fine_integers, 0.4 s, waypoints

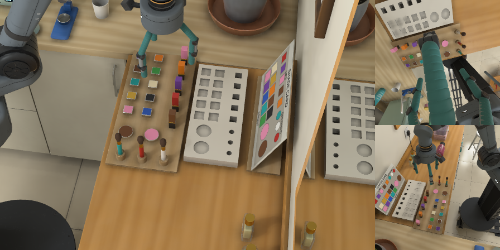R 562 -26 278, 0 0 -100, 0 -100 0, 128. Base. Camera 237 -1028 1477, 21 54 -82, 94 -35 1
56179,-2636,27762,-31412,7,7,12798,0,0,0

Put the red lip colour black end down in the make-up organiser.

56203,-2638,26384,-31414,4,-5,12797,-11,4,-4
